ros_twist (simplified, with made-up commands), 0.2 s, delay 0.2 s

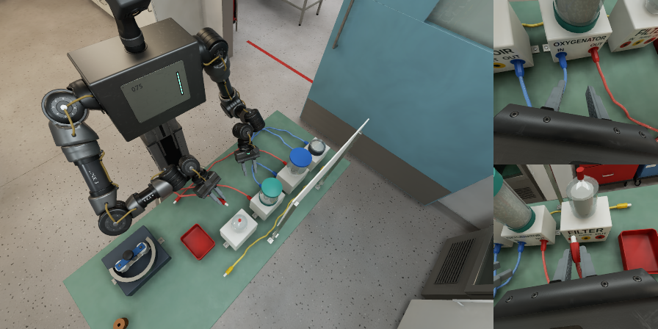R 454 -1 150, 67 19 -72, 27 -96 0, 16. L 410 208 96, 56 -18 -80, -32 -95 0, 40. Base. Camera 767 -183 1077, -35 36 -87, 64 77 6

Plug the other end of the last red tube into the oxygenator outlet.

right_twist: {linear: {x: 0.008, y: 0.048, z: -0.178}, angular: {x: -0.03, y: 0.14, z: -0.34}}
right_gripper: {position: 0.000}
left_twist: {linear: {x: -0.020, y: 0.053, z: 0.003}, angular: {x: -0.02, y: -0.03, z: -0.20}}
left_gripper: {position: 0.040}
cmd_vel: {linear: {x: 0.000, y: 0.000}, angular: {z: 0.00}}
